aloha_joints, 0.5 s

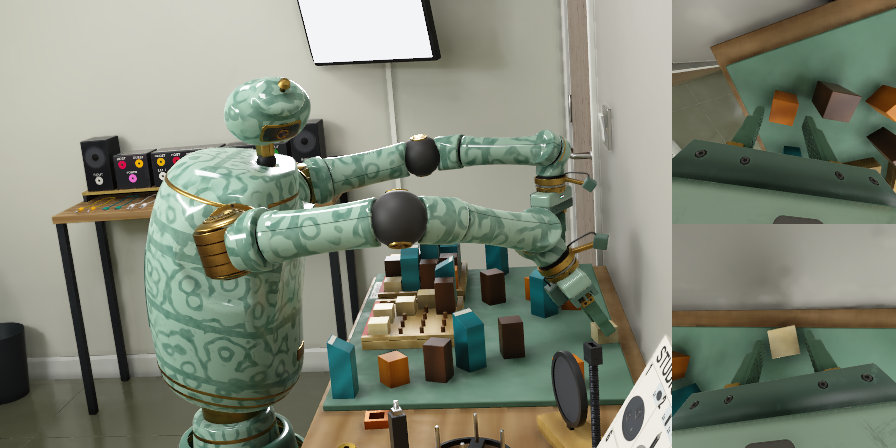R joints 116 15 -119 66 -106 54 30, 745 -97 47, 51 12 -85, 23 -97 0, 54. L joints 113 30 -101 48 134 -108 22, 686 319 86, 0 0 -100, -49 -87 0, 54. Torso joints 187. Base. Camera 608 -1713 638, -19 95 -23, 98 17 -10
[1.977, 0.528, -1.760, 0.830, 2.337, -1.882, 0.385, 0.49, 2.033, 0.261, -2.069, 1.152, -1.855, 0.936, 0.520, 0.49, 0.187, 0.000, 0.000, 0.000]

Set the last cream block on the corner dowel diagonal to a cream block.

[1.977, 0.528, -1.760, 0.829, 2.337, -1.881, 0.384, 0.49, 2.026, 0.257, -2.069, 1.143, -1.855, 0.933, 0.520, 0.13, 0.187, 0.000, 0.000, 0.000]
